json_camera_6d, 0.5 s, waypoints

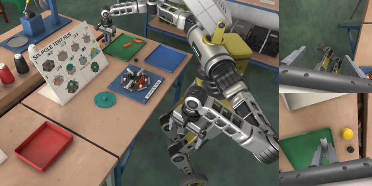R -211 -344 1621, -4 70 71, -86 -39 33, 15. L 168 160 913, -4 70 71, -73 -50 46, 110. Base. Camera 997, 4 -70 -71
{"right": {"position": [-0.211, -0.344, 1.621], "rotation": [-0.510, 0.597, -0.619, -0.859, -0.388, 0.334], "gripper": 0.015}, "left": {"position": [0.168, 0.160, 0.913], "rotation": [-0.679, 0.507, -0.531, -0.733, -0.504, 0.456], "gripper": 0.110}, "base": [0.000, 0.000, 0.000]}

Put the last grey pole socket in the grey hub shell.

{"right": {"position": [-0.172, -0.293, 1.533], "rotation": [-0.751, 0.450, -0.483, -0.659, -0.551, 0.512], "gripper": 0.000}, "left": {"position": [0.169, 0.161, 0.912], "rotation": [-0.679, 0.507, -0.531, -0.733, -0.505, 0.456], "gripper": 0.110}, "base": [0.000, 0.000, 0.000]}
